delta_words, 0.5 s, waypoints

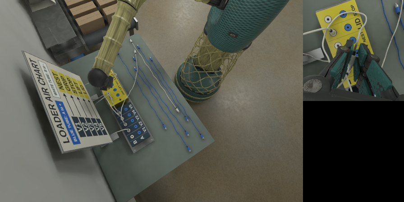R -219 830 410, -3 94 35, 100 6 -8, 12. Base. Camera 1809, 4 94 34, 100 -4 0

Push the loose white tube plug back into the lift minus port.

R left 17 up 51 away 23 tipaway 8 ccw 29 tipleft 12 close 12 B500500500
